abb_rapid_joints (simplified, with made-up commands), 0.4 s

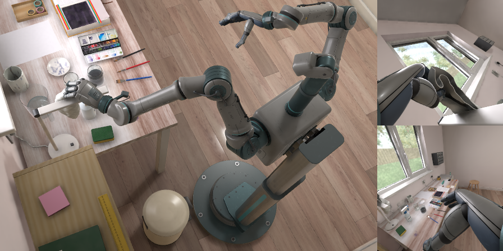R joints 133 49 101 120 75 81 -98, 404 32 1292, 10 70 -71, 99 -11 3, 93, tips 15 -10 122, 21 103 119, 4 105 123, -13 105 119, -28 101 98. L joints 149 4 -53 102 -39 56 18, 575 611 1195, 68 47 -55, -55 -16 -82, 0, tips 16 -45 119, 22 -58 122, 4 -55 122, -12 -51 120, -28 -53 107. Torso joints 782. Camera -161 803 2404, 28 -33 -90, -61 -79 10
T_ROB_R: MoveAbsJ [132.7,49.2,100.7,120.3,74.6,81.3,-98.3], v10, fine, tool0;
T_ROB_R: g_MoveTo 93.1;
T_ROB_R: Set_thumb [14.8,-9.7,122.0];
T_ROB_R: Set_index [21.3,103.4,119.1];
T_ROB_R: Set_middle [3.9,105.1,122.9];
T_ROB_R: Set_ring [-12.6,105.4,119.5];
T_ROB_R: Set_little [-28.4,101.5,98.4];
T_ROB_L: MoveAbsJ [149.1,3.9,-52.5,101.5,-39.4,55.7,17.9], v10, fine, tool0;
T_ROB_L: g_MoveTo 0.0;
T_ROB_L: Set_thumb [16.2,-45.3,119.4];
T_ROB_L: Set_index [21.6,-57.7,121.8];
T_ROB_L: Set_middle [4.0,-54.8,122.1];
T_ROB_L: Set_ring [-12.4,-50.6,119.8];
T_ROB_L: Set_little [-27.9,-52.6,106.8];
Set_torso [781.9];

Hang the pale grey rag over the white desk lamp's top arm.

T_ROB_L: MoveAbsJ [152.5,5.4,-55.8,107.9,-45.9,61.4,16.3], v150, fine, tool0;
T_ROB_L: g_MoveTo 0.3;
T_ROB_L: Set_thumb [16.2,-52.0,116.6];
T_ROB_L: Set_index [20.8,-48.2,118.9];
T_ROB_L: Set_middle [4.2,-52.8,121.1];
T_ROB_L: Set_little [-28.0,-53.4,107.1];
